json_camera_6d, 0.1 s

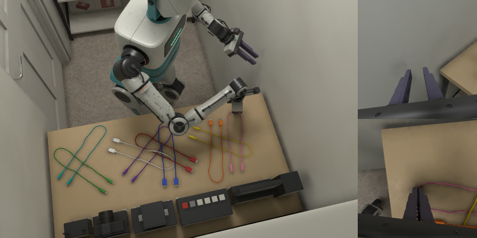R 281 -41 1566, 12 38 92, -4 93 -37, 3. L 371 -296 1551, 78 48 39, -35 86 -36, 30. Base. Camera 2255, 5 -37 -93
{"right": {"position": [0.281, -0.041, 1.566], "rotation": [0.992, -0.011, -0.125, -0.036, 0.927, -0.373], "gripper": 0.003}, "left": {"position": [0.371, -0.296, 1.551], "rotation": [0.513, -0.145, -0.846, -0.349, 0.865, -0.361], "gripper": 0.030}, "base": [0.000, 0.000, 0.000]}

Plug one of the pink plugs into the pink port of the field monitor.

{"right": {"position": [0.281, -0.042, 1.564], "rotation": [0.992, -0.015, -0.123, -0.032, 0.927, -0.373], "gripper": 0.000}, "left": {"position": [0.371, -0.296, 1.551], "rotation": [0.513, -0.145, -0.846, -0.349, 0.865, -0.361], "gripper": 0.030}, "base": [0.000, 0.000, 0.000]}
